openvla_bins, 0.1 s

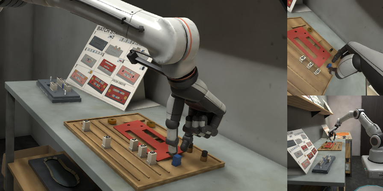R 94 126 799, -15 96 23, 68 -7 73, 8, tips 29 44 177, 30 89 178, 7 58 91, -14 53 83, -30 53 77. Base. Camera 388, 12 -95 -27

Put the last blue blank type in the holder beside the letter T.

128 133 130 128 128 128 16 128 128 128 128 128 128 128 128 128 128 128 128 128 128 128 128 128 128
